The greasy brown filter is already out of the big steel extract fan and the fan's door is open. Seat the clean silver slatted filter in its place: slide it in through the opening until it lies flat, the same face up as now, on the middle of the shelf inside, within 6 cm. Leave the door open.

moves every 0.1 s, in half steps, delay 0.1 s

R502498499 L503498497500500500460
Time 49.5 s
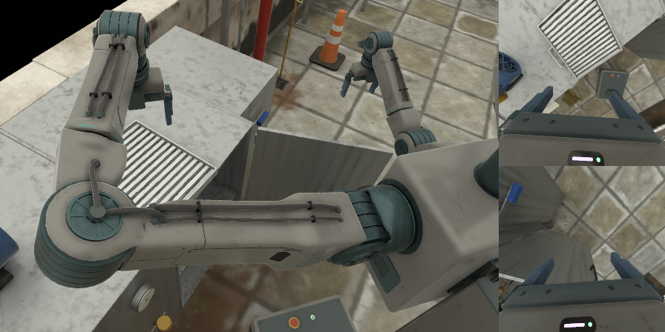C552 R624727515500600500596500528110e648706434 L456654388500600500596500528110e464603297

L509506504503502497500
L518518517508504492500
L531534533516508486500
L542550546522512479500
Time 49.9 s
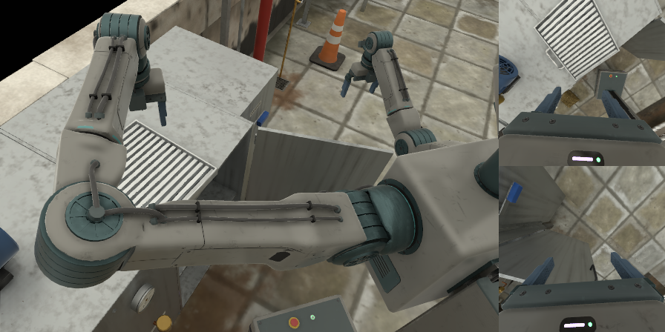C552 R624727515500600500596500528110e648706435 L458656390503600502596497527070e463604298

L553560557527514474500
L560562563530512471500
L564560564533510469500
L566554565535508468500
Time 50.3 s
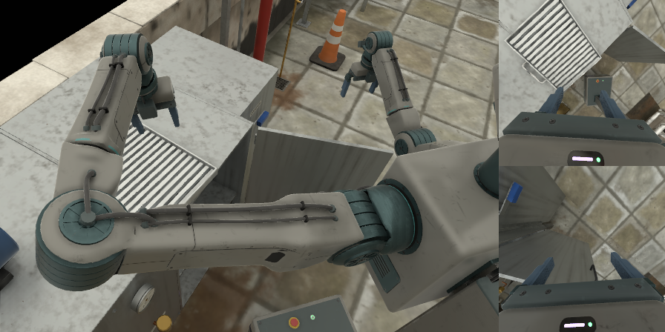C552 R624727515500600500596500528110e648706435 L465666399518597516596479518070e460611299

L568550563537506468500
L567544561537504468500
L563538558537500468500
L560530555537498468500
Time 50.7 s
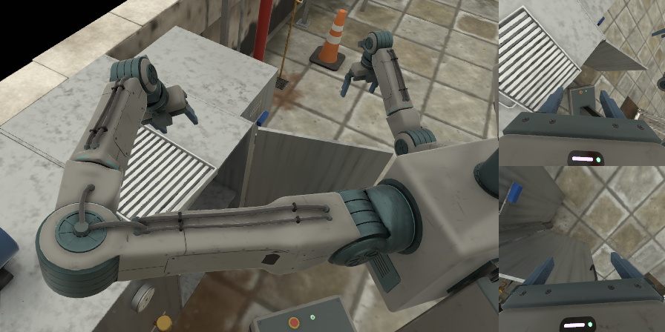C552 R624727515500600500596500528110e648706435 L476675410535587534591460509070e457621301

L559526553537494468500
L555520552537492470500e490570497
L549516548537490470500e496570499
L544510547536488472500e499568496
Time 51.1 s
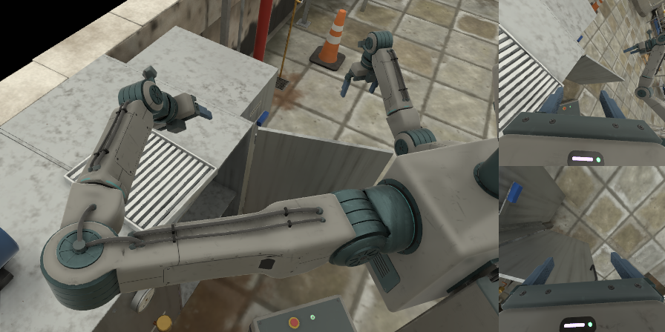C552 R624727515500600500596500528110e648706435 L485680420548571552582443501070e456633301

L538506543536484472500e498548499
L531502541536482472500e501544496
L523498537534478472500e502536494
L516498533532476473500e506554491
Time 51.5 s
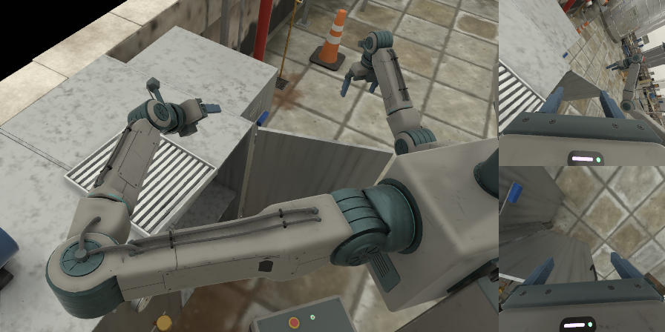C552 R624727515500600500596500528110e648705435 L490681428553551568572431495070e455641300

L508494531531472475500e507564489
L501494527529470477500e507574489
L493494525527468476500e514576485
L489496520525466478500
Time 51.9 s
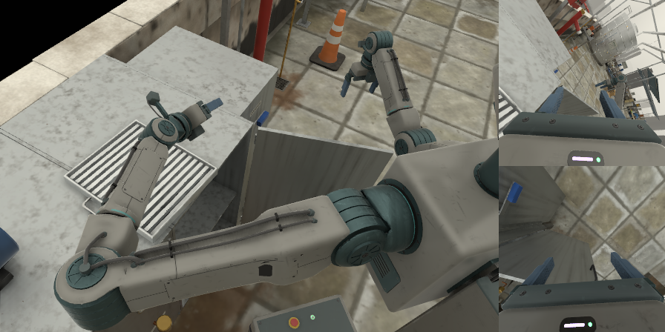C552 R624727515500600500596500528110e648706435 L491681434547530583563423493070e456650299

L483496516525464478500
L477496515522464479500
L477496510520466480500
L478496505515470483500
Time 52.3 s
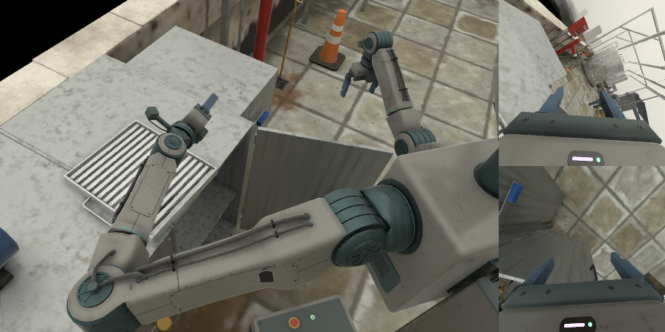C552 R624727515500600500596500528110e648706435 L488681438532513594554416494070e459662297

L479500501512474487500
L480498499509478488500
L476496496512474487500
L470494494517470484500
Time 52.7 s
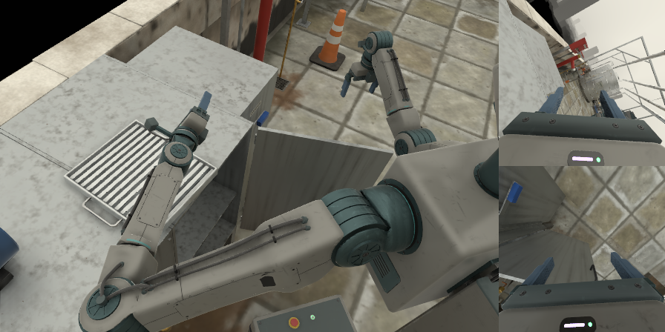C552 R624727515500600500596500528110e648706435 L485681439519505598547412495070e461671295

L465494491517464482500
L460496487518462480500
L457498482516460479500
L456502480516460479500
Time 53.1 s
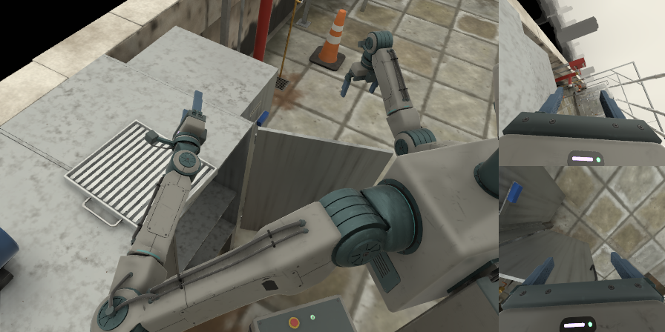C552 R624727515500600500596500528110e648706435 L479681438499495600539408496070e465679294

L455506476514458479500
L455512474510458478500
L456518470508458479500
L457522466506458479500
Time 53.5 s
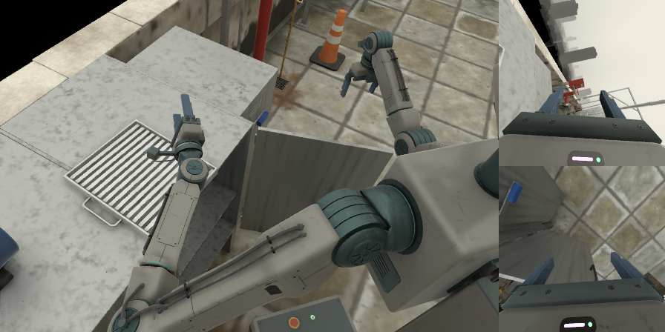C552 R624727515500600500596500528110e648706435 L471682435475489596528404497070e470688292

L460526463502458478500
L463532459500458477500
L466538458498458475500
L470542457496458474500
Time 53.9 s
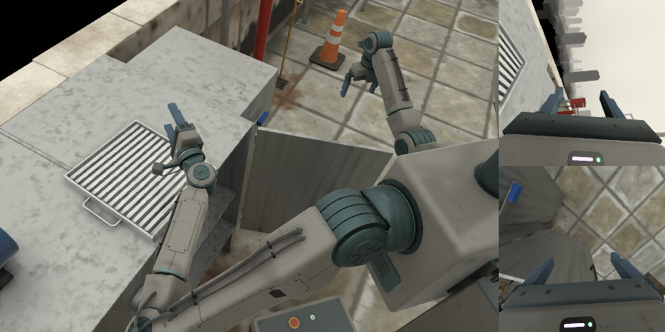C552 R624727515500600500596500528110e648706435 L464687429452493587516401501070e475697292

L475544454495458474500
L480548451493460473500
L486552451491462473500
L492556450489464472500
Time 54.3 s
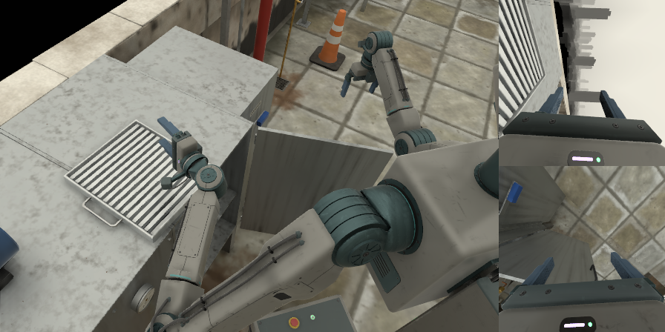C552 R624727515500600500596500528110e648706435 L459695422433504574501400506070e483706293

L501558449485464471500
L507562448483466471500
L516566448481468468500
L522568450481470468500
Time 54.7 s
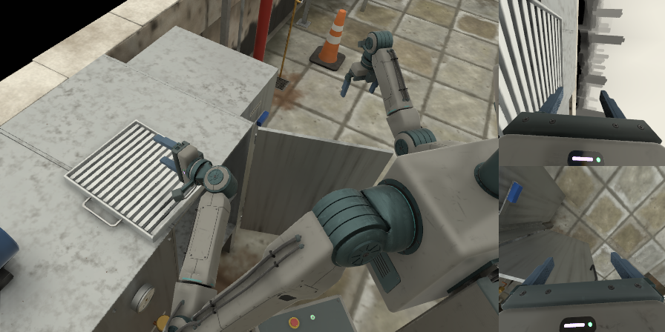C552 R624727515500600500596500528110e648706435 L459705414422521559483402512070e490714294

L527570451480472468500
L528570456481476470500
L521564468485482477500
L508556484489490487500
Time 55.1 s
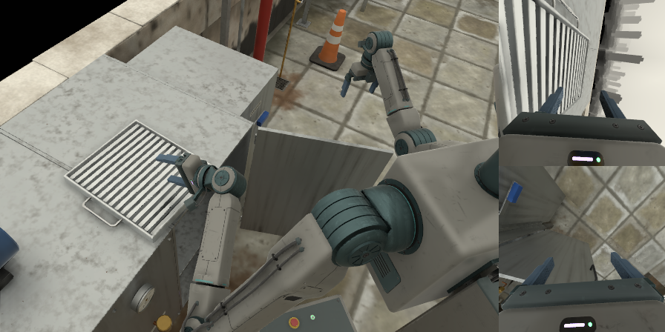C552 R624727515500600500596500528110e648706435 L463717407420541543464409518070e498722297

L500538494
hold
hold
hold
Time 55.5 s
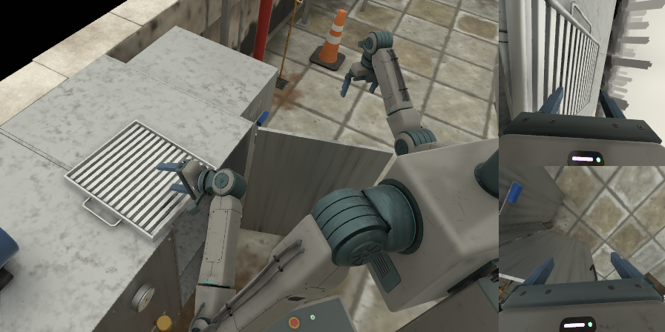C552 R624727515500600500596500528110e648706435 L463723406420545539460411521070e503725297

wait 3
L503496497
L503494497
hold
L503494497
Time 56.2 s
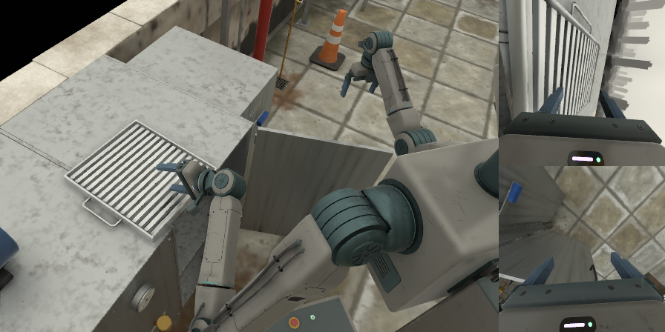C552 R624727515500600500596500528110e648706435 L463723406420545539459411521070e502725297

hold
hold
L502514499
L502530499
L507538498
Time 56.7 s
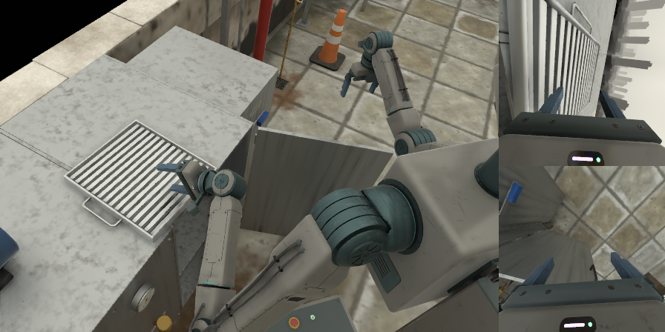C552 R624727515500600500596500528110e648706435 L463724406420545539460411521070e503725297

L515532498
L531520500500502500500
L551514501501506498500
L565512505499514498500
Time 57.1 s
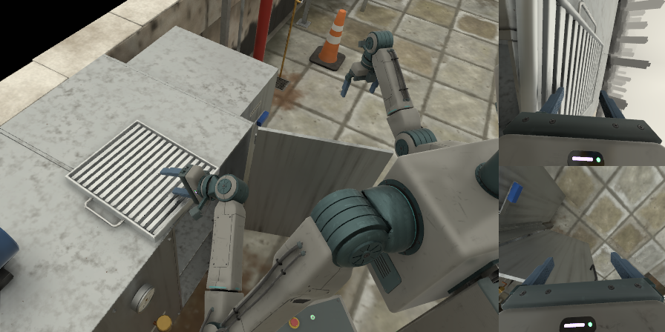C552 R624727515500600500596500528110e648705435 L466728405420544540461410520068e509728296

L571512506499520498500
L561512506499522498500
L548512505499518498500
L532512502499512496500
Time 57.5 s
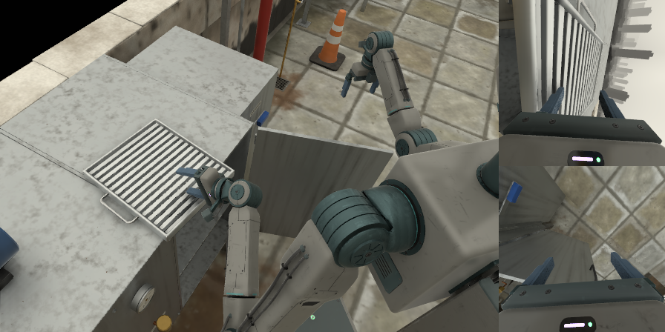C552 R624727515500600500596500528110e648705435 L476728407424544548463410524068e519732295

hold
L511512499497504495500
hold
hold
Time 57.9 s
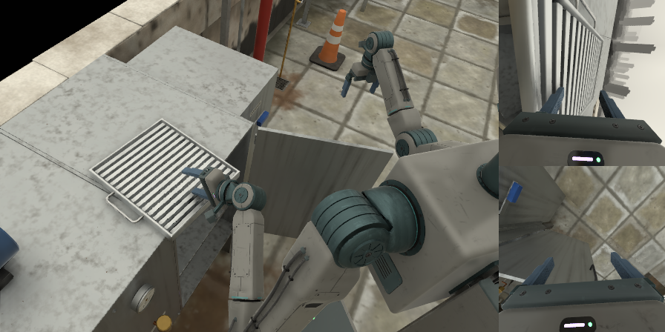C552 R625727515500600500596500528110e648705435 L479728407426544551464410525068e522733293

hold
L507512496
L514512493
L515512491
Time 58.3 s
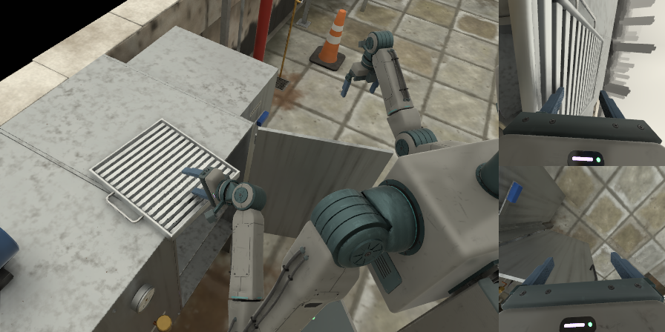C552 R624727515500600500596500528110e648705435 L479728407426544551464410525068e522733293

hold
hold
hold
R498498499
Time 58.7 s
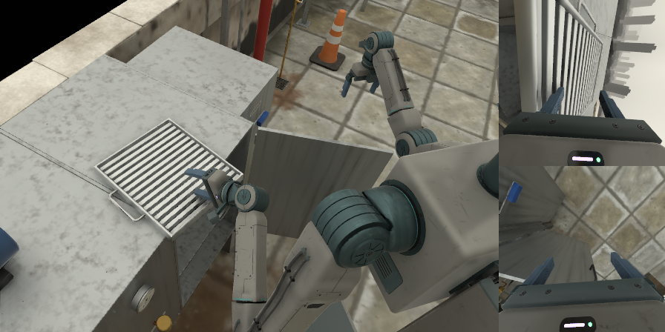C552 R625727515500600500596500528110e648705435 L481728406426544551464410525068e524733292

hold
L502502494499500498500
L503484488
L507472473502504501500
L513466452507512506500
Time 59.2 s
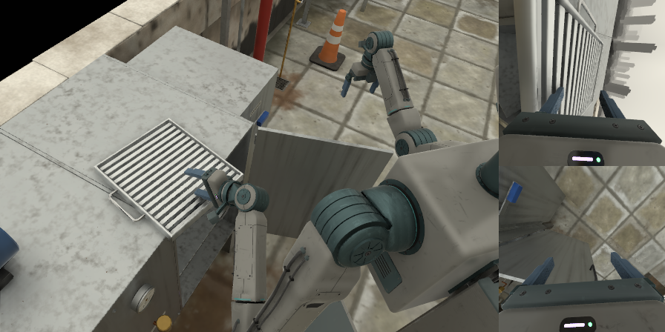C552 R624727515500600500596500528110e648706435 L481728406427544551463410525070e524733292

L518472432512520509500
L521482421515526512500
L522490415517528513500
L524494415519530515500
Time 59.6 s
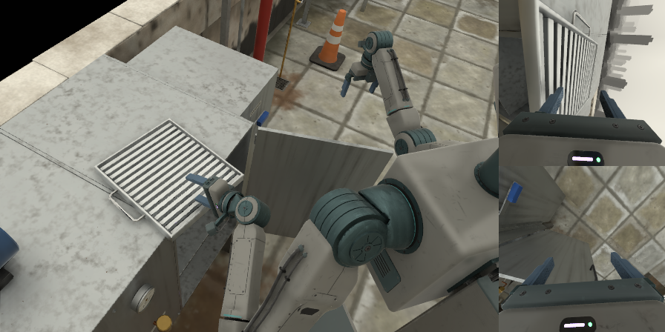C552 R624727515500600500596500528110e648706435 L483724397429539559469408523070e513720275

L526500418519532515500
L528506425521534516500
L525520438521534516500
L521540458523534516500
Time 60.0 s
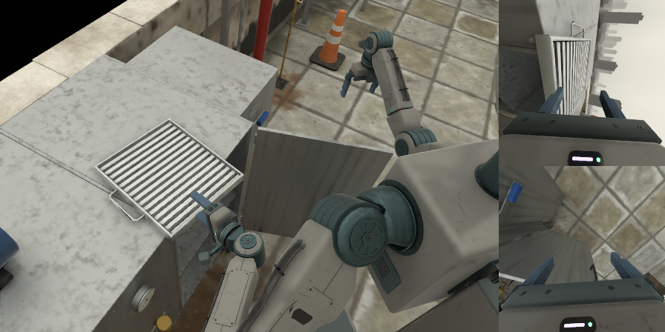C552 R624727515500600500596500528110e648705435 L486723383438525574482403518070e497691257

L517556475523534516500
L512566487521532516500
L503570497517530515500
L490568508515528512500
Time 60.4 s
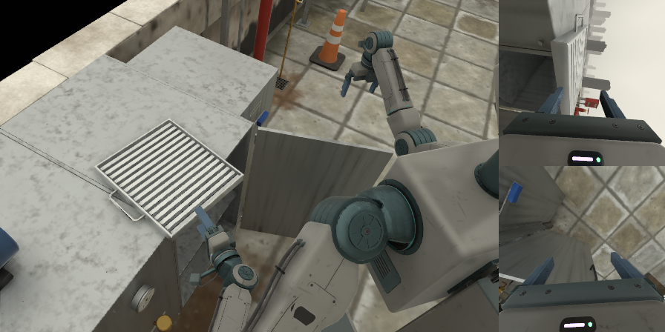C552 R624727515500600500596500528110e648705435 L488731378452510587493401507070e500685251

L474554520512522509500
L457532530
L450512534
L452500533
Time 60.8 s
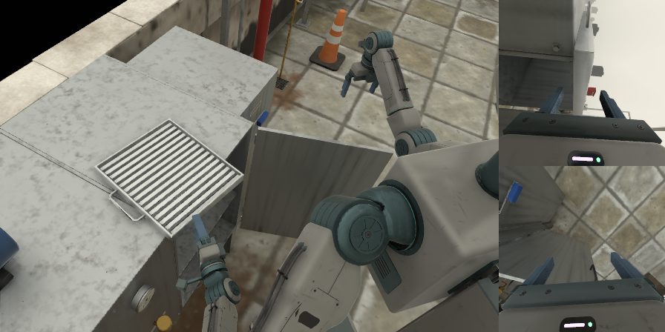C552 R624727515500600500596500528110e648705435 L485741380463501593499400500070e503693253

L465498524
L480496513
hold
hold
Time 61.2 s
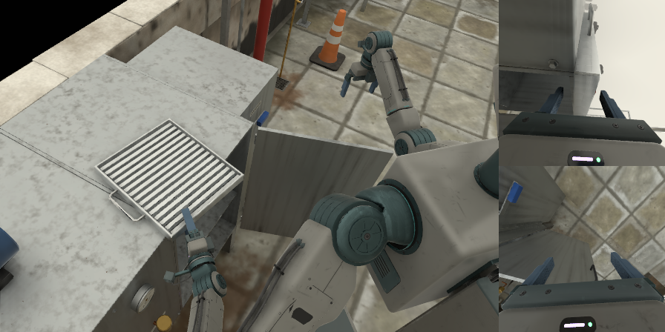C552 R624727515500600500596500528110e648706435 L478742385464500593499400500070e498693257

hold
hold
L502498499499500502460
L502498499499500502460
L502496499500500500460
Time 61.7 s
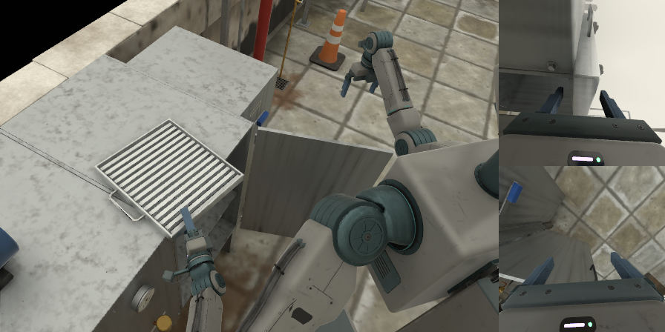C552 R624727515500600500596500528110e648706435 L477741385464500593500400500070e498693257

hold
L502496499500500500460
L502498499500500500464
hold
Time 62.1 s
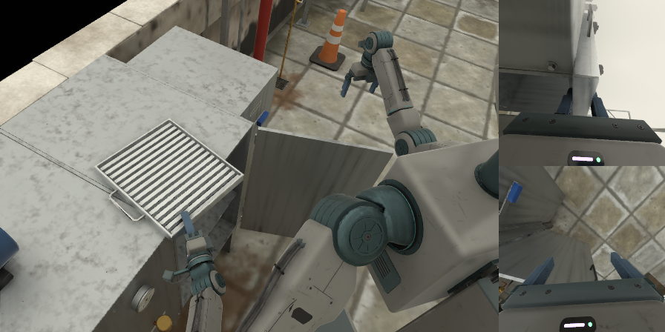C552 R624727515500600500596500528110e648705435 L477741385464500593500400500030e498693257

hold
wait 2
L514486493504500501500
R500496500 L526476486509500504500
R498494501 L545470477513502506500
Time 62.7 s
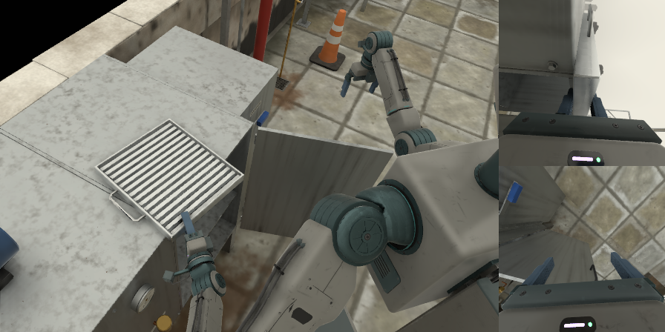C552 R624727515500600500596500528110e648706435 L478741385463500593500400500028e498693257

R495492503 L562470471519504507500
R493492502 L576472464523504508500
R491492504 L582476462523502508500
R486490507 L590482457523502508500
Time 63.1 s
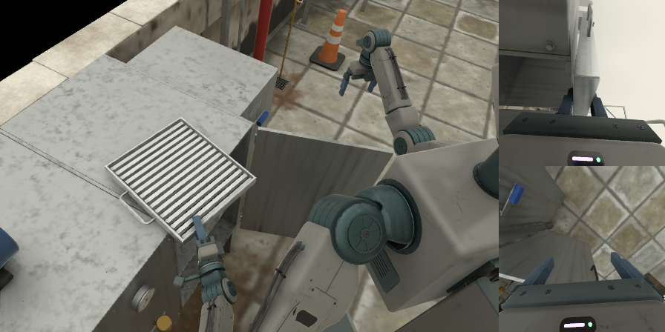C552 R622726516500600500596500528110e647704435 L487738380466494594502400495028e503693253

R483490508 L597484455523502508500
R483488510 L602490452523502508500
R483488510 L606494449521500508500
R483488510 L611498447519498507500
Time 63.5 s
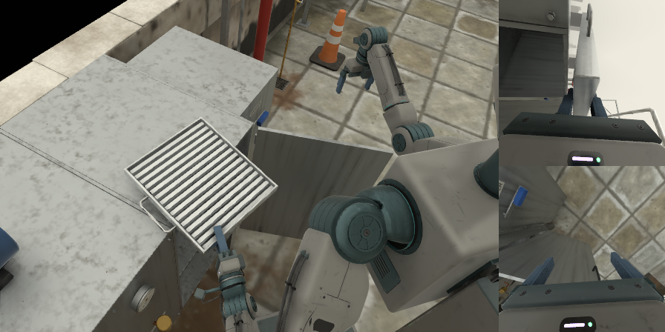C552 R619725518500600500596500528110e645702437 L503738373469485594504401486028e521697246

R481488509 L616502444515498506500
R481488509 L621504443513498506500
R481490509 L621508441
R483490508 L623512441
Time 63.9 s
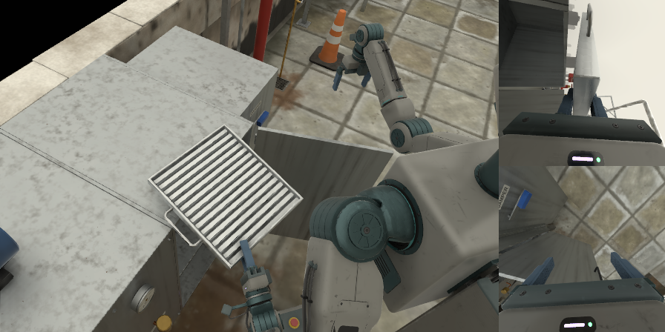C552 R616724520500600500596500528110e642699438 L521739364470480593506402481028e545698240

R485490509 L623514441510496503500
R488490507 L618514444
R490492506 L609512448508496502500
R493492504 L587510459
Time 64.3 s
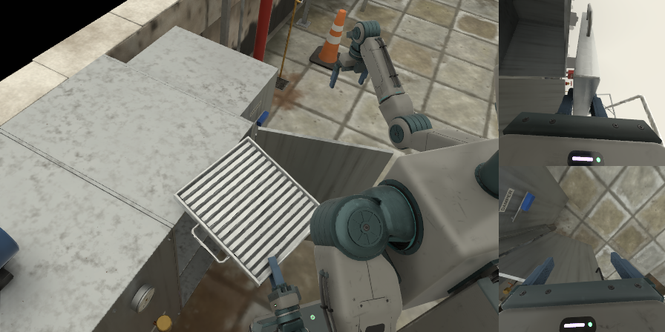C552 R613723521500600500596500528110e640696440 L540742355469479593507402480028e572694238

R493494502 L564506469
L538500481
hold
hold
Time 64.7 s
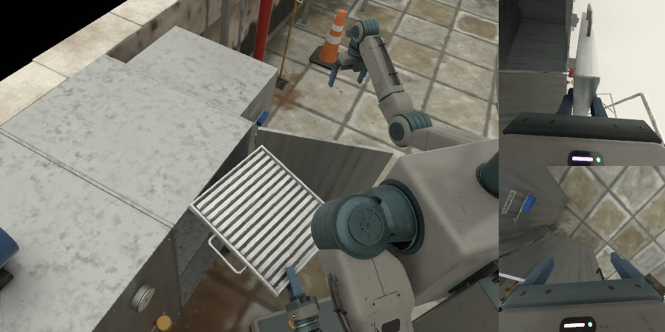C552 R612722522500600500596500528110e640694440 L550744350468480593507402481028e586690239

hold
L502494499512500503500
hold
L502494499513500506500
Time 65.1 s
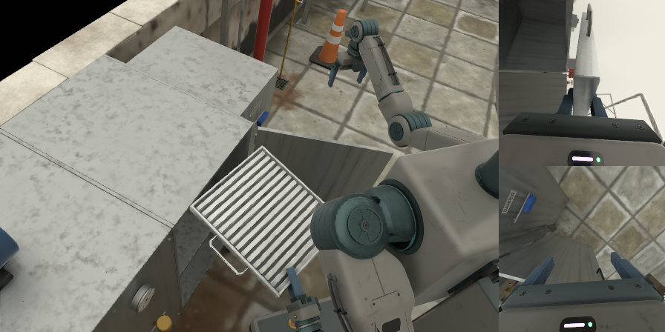C552 R612722522500600500596500528110e640694440 L550744350468480592507402481028e587689240

hold
hold
L501492498510500503500
hold
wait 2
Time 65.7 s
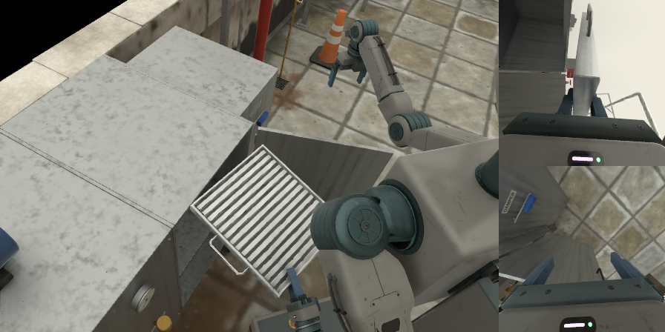C552 R612722522500600500596500528110e640694440 L550744350468478592507403479028e587690240

L501494498509500504500
R503494495
hold
R503494495 L502492499510500503500
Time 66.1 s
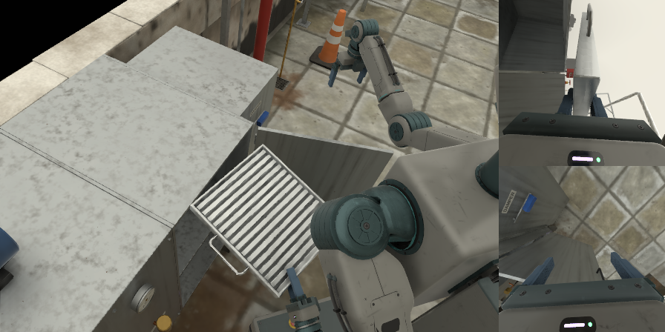C552 R612722522500600500596500528110e640694440 L550745350468477592508403478028e587691240

L502492499
hold
hold
R501498498 L501496498
R501506498e500510500 L501504498e500508500
